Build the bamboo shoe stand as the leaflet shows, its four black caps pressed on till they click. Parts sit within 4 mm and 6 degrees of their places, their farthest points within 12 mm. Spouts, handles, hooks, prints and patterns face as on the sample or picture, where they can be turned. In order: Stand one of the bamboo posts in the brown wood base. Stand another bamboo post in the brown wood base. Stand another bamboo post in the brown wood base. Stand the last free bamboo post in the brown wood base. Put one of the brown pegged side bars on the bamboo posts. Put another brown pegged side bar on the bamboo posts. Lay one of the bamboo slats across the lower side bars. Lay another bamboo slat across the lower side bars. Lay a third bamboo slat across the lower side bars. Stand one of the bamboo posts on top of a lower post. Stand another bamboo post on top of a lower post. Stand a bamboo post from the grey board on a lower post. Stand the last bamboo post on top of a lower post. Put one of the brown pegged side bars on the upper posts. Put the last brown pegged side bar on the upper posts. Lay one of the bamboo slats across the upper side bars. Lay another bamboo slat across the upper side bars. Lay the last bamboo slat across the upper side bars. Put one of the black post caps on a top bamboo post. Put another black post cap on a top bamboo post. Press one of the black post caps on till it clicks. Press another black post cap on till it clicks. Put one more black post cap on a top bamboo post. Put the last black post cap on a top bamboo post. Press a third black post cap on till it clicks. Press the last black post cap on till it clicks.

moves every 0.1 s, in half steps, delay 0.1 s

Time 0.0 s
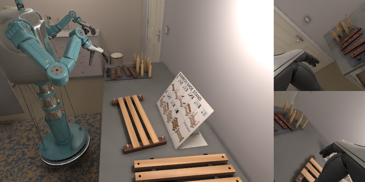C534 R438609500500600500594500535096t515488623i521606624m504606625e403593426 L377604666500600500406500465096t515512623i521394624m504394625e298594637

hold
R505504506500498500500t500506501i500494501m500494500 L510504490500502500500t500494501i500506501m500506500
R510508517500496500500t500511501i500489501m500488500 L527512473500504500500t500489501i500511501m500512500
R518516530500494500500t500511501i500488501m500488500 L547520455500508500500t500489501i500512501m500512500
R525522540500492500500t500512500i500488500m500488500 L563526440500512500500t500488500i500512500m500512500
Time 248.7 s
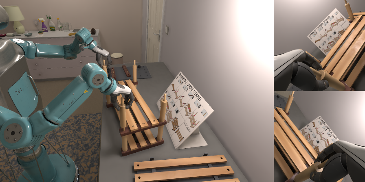C534 R484610385500600503583498555019t516529624i522563625m504563625e412597337 L448610488500600498400500491017t516470624i521435625m504440625e379601529

R500510500 L499510502
R500510500 L500508500
R500508500 L500508500
R500508500 L500508500
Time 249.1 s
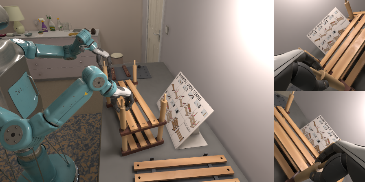C534 R485612385500600503583498555020t516528624i520563625m504562625e411598337 L448612488500600498400500491017t516470624i521435625m504440625e379603530

R500510500 L500508500
R500510500t501517496 L500510500
R500512500 L500512500
L500510500
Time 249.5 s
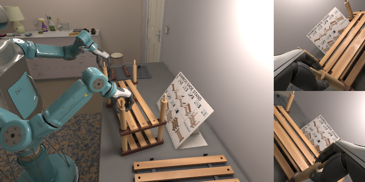C534 R484614385500600503583498555019t516528624i520563625m504562625e411599336 L448614488501600498400501491017t516470624i521435625m504440625e378604530

Ri500489497 L500508500
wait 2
R500506500t500508498i500494498m500498499 L500504500500500500500t500492498i499506499m500502499
R500504500t500499500i499500500m500499500 L500502500t500501500i500501500m500501500
R500502500i499501500m500501500 L500502500i500499500m500499500
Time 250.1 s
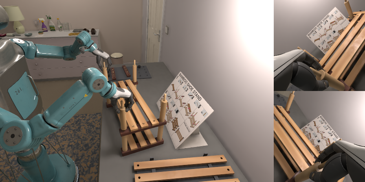C534 R484614385500600503583498555019t516528625i521563625m504562625e411599336 L448614488501600498400501491017t516470624i521435625m504440625e378604530

Rt500498500i499502500m500502500 L500500500t500501500i500498500m500498500
Rt500498500i500502500m500503500 Lt500501500i500497500m500497500
R500498500t500498500i500503500m500503500 L498498499t500502500i500497500m500497500
R500486500497500500500t500495500i501506500m500507500 L500486500502500501500t500507500i500494500m500490500
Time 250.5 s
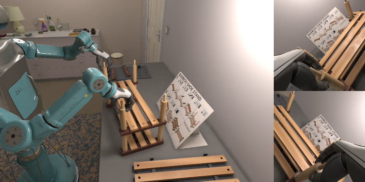C534 R484614385500600503583498555026t516525625i520566625m504565625e411599336 L448614488501600498400501491023t516473624i521432625m504437625e378604530

R500474500496500499500t499496500 L501472498t500506500i500496500
R497472500496500499500i501504500m500505500 L501470496503500500500i500498500
R496476499t499500499i500502500 L499474492504500501500
R497484500497500500500 L500486493
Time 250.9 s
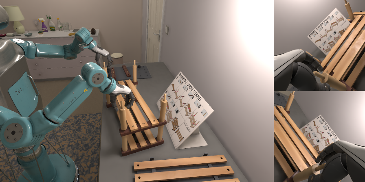C534 R484609385500600500583500555035t515521625i521571625m504571625e412597337 L448609488501600500400501491035t515478624i521428625m504428625e380601529

hold
hold
hold
R500504497501500498500t500502500i500498500m500498500 L500506500t500497500i500503500m500503500
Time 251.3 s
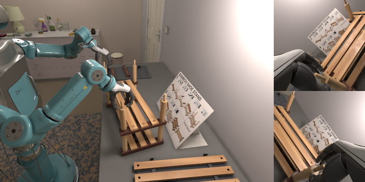C534 R484608385500600499583501555035t515522624i521571625m504572625e412595338 L448608487500600501400500491035t515479624i521428625m504428625e381600528

R500508497t500504500i500496500m500496500 L499512502497500500500t500494500i500505500m500505500
R501508498 L499510502i500505500m500505500
Ri500496500m500496500 L500504500t500495500i500505500m500505500
Rt500503500i500496500m500496500 Lt499496500i500505500m500505500
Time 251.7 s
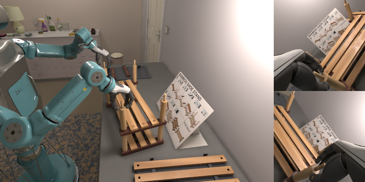C534 R484609385500600500583500555028t515525624i521568625m504568625e412596337 L448609487500600499400500491025t516473624i521433625m504433625e380601528

Ri500496500m500496500 Lt499496500i500505500m500505500
Ri500496500m500496500 L500500500t500496500i500506500m500506500
Rt500503500i500496500m500496500 Lt500501500i500500499m500506500
Ri500495500m500496500 Li500499500m500506500
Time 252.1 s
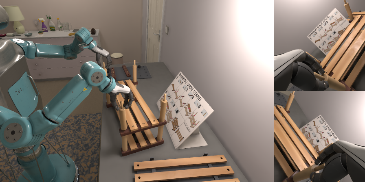C534 R484609385500600500583500555021t515528624i521563625m504563625e412596337 L448609487500600499400500491018t515471625i521437626m504439626e380601528

Rt500503500i500495500m500496500 L500502500t500495499i500504499m500500499
R502504501t500501500i501500500m500496500 L501506498t501489498i499507499m500500499
R503510502t500498500i500501500m500495500 L503510500
R503514502t499500500i500499500m501500500 L503514500t501492498i500504499
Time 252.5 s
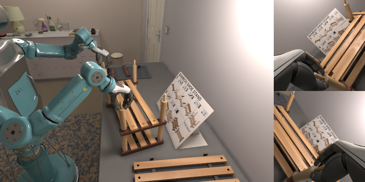C534 R484609385501600500583499555016t515529624i521560625m504559625e412596337 L448609487500600499400500491016t515470625i521438626m504440625e380601528

R505516504t500505499i500495499m500500499 L503518500i500505498m501502499
R503518502t501509499i500494499m500501500 L503520500
R502520501t501508499 L503520500t500493498
R503520500t501506499m500498500 L502520501
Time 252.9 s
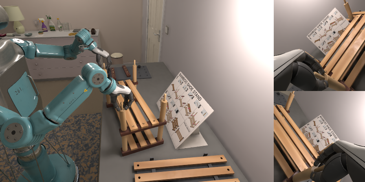C534 R484611385501600500583499555014t515530624i521559625m504559625e412597338 L448611487500600499400500491015t515470624i521439625m504440625e380602528

R503520500 L502520501
R501520498 L502520501
R501520498 L502520501
R501520498 L502522501
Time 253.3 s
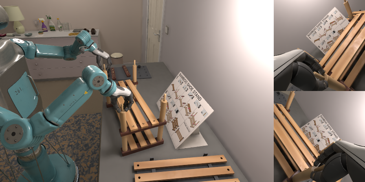C534 R484613385501600500583499555014t515530624i521559626m504559625e411598337 L449613487501600499400501491015t515470624i521439625m504439625e379603528

R503524500 L502526501
R503528500 L502530501
R503532500 L502530501
R504536498 L502520501
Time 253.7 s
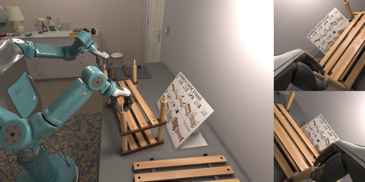C534 R484613385502600501583498555014t515530624i521559626m504559625e411599337 L448613487502600499400502491016t514469624i521438625m504439625e379604529

R504538498 L503510500
R502526497 L504500498
R500514497 L504492498
R501502498 L501492498
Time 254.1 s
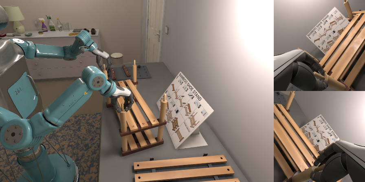C534 R485613385502600500583498555015t515530624i521559626m504560625e411599337 L448613487500600499400500491013t515467624i521440625m504440625e379603528

R500494500 L501496498t501496499
R500494500 Lt501496499i500503500
Rt500505499i500496499m500497499 Lt501495499m500503499
Rt500505499 Lt501494499i500503500
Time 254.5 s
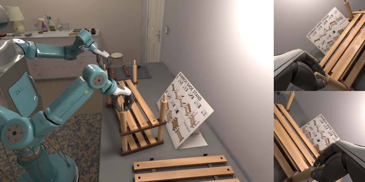C534 R485612385500600500583500555010t516533623i521556625m504559625e412598338 L449612487500600499400500491007t515464623i521443624m504440625e380602528

Rt500506499i500496499 Li500504499m500503499
Rt500507498i499496498 Lt500498500i500503499
R499502502t500508498i499495498m501496498 L499504502t500497499i499503499
R499506504t500508497i499495498 L499506502t500495498i499504498m500502499
R499508504t501509497i500494498 L500506503t500492497i499505498
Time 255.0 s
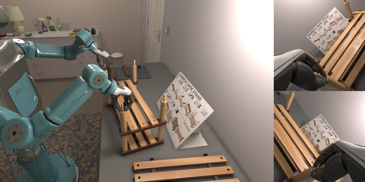C534 R485612385501600500583499555008t516534624i521555625m504559625e412598338 L449612487500600499400500491003t516462623i521445624m504443624e380603528

R502510504t501510497m500495498 L500508503t501491497i500506498m500503499
Rt501511496i499493497 Lt501489496i500507497m500504499
R502510501t501512496i499493497 Lt501488496
Rt501513496m500494498 L502508501t501488496i499507498m500505499
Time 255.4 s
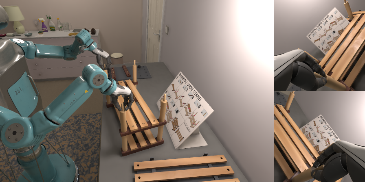C534 R485612386501600500583499555008t515534623i521554624m504559625e412598338 L448612487500600499400500491001t515461623i521446623m504443624e379603528

R500510500t501513496i500494498m501493497 Li499505498m500505498
Rt501510497i500496499m501494498 Lt501491497i500504499m500504499
R500506500t500503499i500499500m500498499 L502506501t500497499i500501499m500501499
R500498500t500499500i500501500m500500499 L500502500t500501500i500499500m500499500
R502478501t500498500i500502500m500501500 L500494500t500502500i500498500m500498500
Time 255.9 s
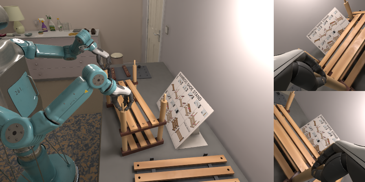C534 R484612386501600500583499555005t515536623i521551623m504560626e412598338 L448612487500600499400500491000t515460623i521448623m504443624e380603528

R502450501t500497500i500503500m500502500 L500482500t500503500i500497500m500498500
R495422504t500497500i500503500m500503500 L500470500t500503500i500497500m500497500
R487420508t500494501i500509501m500507500 L500466500t500507500i500492500m500494500
R467468525500506500500t500487501i500516502m500512500 L500460500t500513502i500485502m500488501e511472498
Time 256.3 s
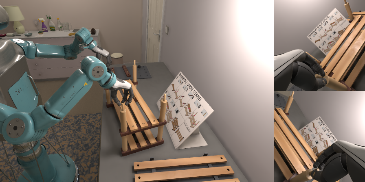C534 R484603386500600500583500555010t515533623i521554623m504562626e414593340 L448609487500600499400500491005t515463623i521445623m504441624e381601528

R445528542500510500500t500487501i500518502m500512500 L500454500t500516501i500483502m500486501e510460503
R437564546500512500500i500514501 L501450496i500487502e511450505
R437572546502512501500 L503452490i500493501e512448501
R439574547500510503500 L508462476500496500500t500503500i500496500e516452492
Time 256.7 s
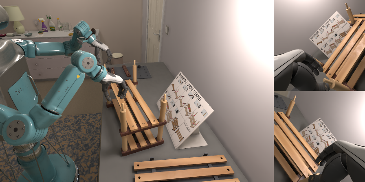C534 R474604394501600500586499550038t515520624i521572625m504574626e412597339 L448599487500600499400500491035t515478624i521429625m504427625e383593528

R439572547499510502500i500502500 L513474462500494500500i500498500e520456482
R439574547500510500500i500501500e482546502 L516490455500492500500e520466475
R439572547502510501500 L515502452500492500500e523480468
R439572547502510501500 L516506450501492498500
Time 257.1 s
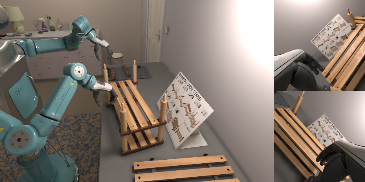C534 R461620404501600500590499543042t515519624i521575625m504575626e408609339 L451593480500600500401500487041t515481624i521425625m504425625e387583525

R439574547499510502500 L516508450500492500500
R439572547499510502500 L516506450500492500500
R437572546500510500500 L516506450500492500500
R437572546500510500500 L516506450500494500500
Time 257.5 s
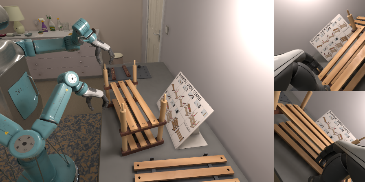C534 R448635414500600500593500536042t515518624i521575625m504575626e404619342 L454595469500600500402500481041t515481624i521425625m504425625e393582516

R439572547500512500500 L515506452500494500500
R439572547500512500500 L516506455501494498500
R439572547500510500500 L514506456501494498500
R440570545500510500500 L513504462498494499500e510486470
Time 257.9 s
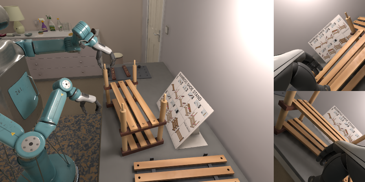C534 R433653425500600500596500527042t515518624i521575625m504575626e396631351 L458596457500600501403500476041t515481624i521425625m504425625e398581504

R444566543500508500500 L510504470498494499500e506474482
R455552534500506500500 L506504477e504476488
R468538524502506501500 L505502484500498500500e503484490
R483520513 L504500491e501490496
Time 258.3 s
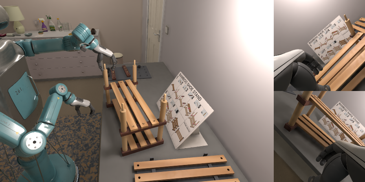C534 R423664433501600500598499522042t515518624i521575625m504575626e391637357 L460597452500600500404500473041t515481624i521425625m504425625e398577501

R495506504 Le501498496
hold
hold
hold
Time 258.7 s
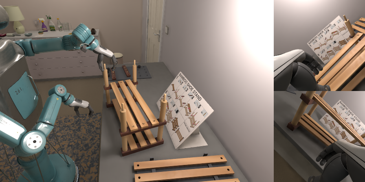C534 R421667434500600501598500520042t515518624i521575625m504575626e389638358 L460597451500600500404500472041t515481624i521425625m504425625e398576500

hold
L499502502
hold
hold
hold
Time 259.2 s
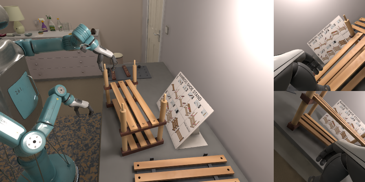C534 R421667434500600501598500520042t515518624i521575625m504575626e389638358 L460597451500600500404500472041t515481624i521425625m504425625e398576500

B501502500
B501506500
B502512500
L500500503 B504518500
B506524499
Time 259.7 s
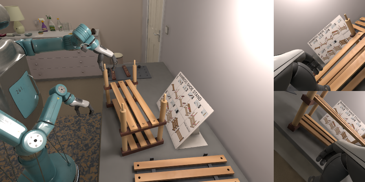C534 R421667437500600501598500520042t515518624i521575625m504575626e390638361 L460597453500600500404500472041t515481624i521425625m504425625e399576503

B507530499
B508536499
B509541499
B510545499
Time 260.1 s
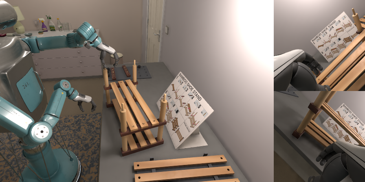C534 R422667450500600501598500520042t515518624i521575625m504575626e391638374 L462597466500600500404500473041t515481624i521425625m504425625e400576516

B511550499
B512554499
B513558499
B514561499
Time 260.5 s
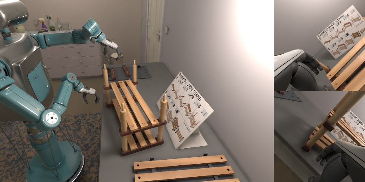C534 R424667472500600501598500519042t515518624i521575625m504575626e392638396 L463597488500600500404500473041t515481624i521425625m504425625e402576538

B515563499
B515566498
B515568498
B515569499
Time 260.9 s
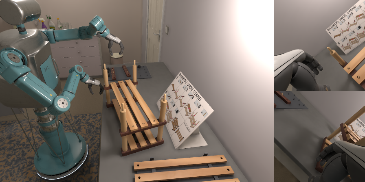C534 R426667500500600501598500519042t515518624i521575625m504575626e394638424 L466597516500600500404500473041t515481624i521425625m504425625e405576567

B515569499
B516569498
B516569498
B515568499
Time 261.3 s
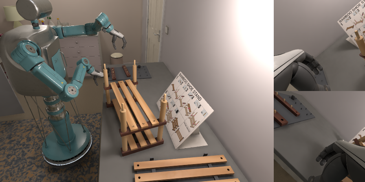C534 R429667531500600501598500519042t515518624i521575625m504575626e397638456 L469597548500600500403500474041t515481624i521425625m504425625e408576598

B515567499
B515565498
B514562498
B513558499
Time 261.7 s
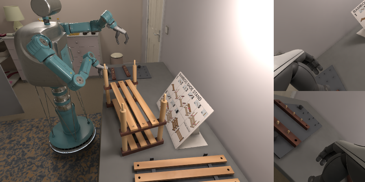C534 R432667562500600501598500518042t515518624i521575625m504575626e399638486 L472597578500600500403500474041t515481624i521425625m504425625e411576628

B512555499
B511551499
B511547499
B510542499
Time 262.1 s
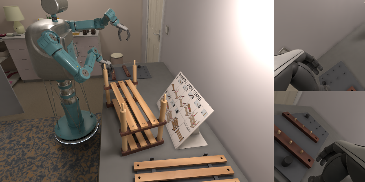C534 R434667587500600501598500518042t515518624i521575625m504575626e401638511 L474597603500600500403500475041t515481624i521425625m504425625e413576653

B508537499
B507531499
B506526500
B504520500
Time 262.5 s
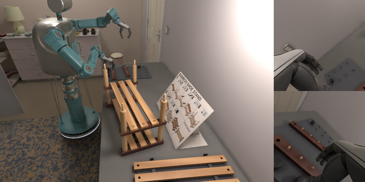C534 R436667604500600501598500517042t515518624i521575625m504575626e403638528 L476597619500600500403500475041t515481624i521425625m504425625e415576670

B503514500
B502508500
hold
hold
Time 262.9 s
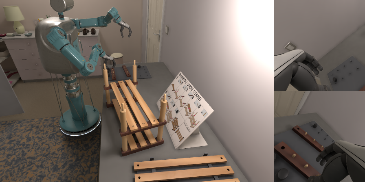C534 R437667611500600501598500517042t515518624i521575625m504575626e404638535 L477597626500600500403500475041t515481624i521425625m504425625e416576677

hold
hold
hold
R502502501t500499500i500501500 L499522502t501501500i500499500m500499500e499504509
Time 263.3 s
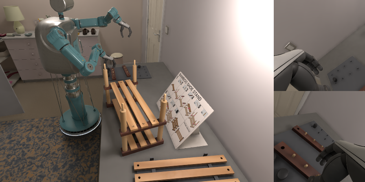C534 R437667610500600501598500518042t515518624i521575625m504575626e404638535 L477597626500600500403500475041t515481624i521425625m504425625e416576677

R503506502 L499548502e495508521
R505508504 L499576504
R506508505 L496592505
R506510505 L496604505
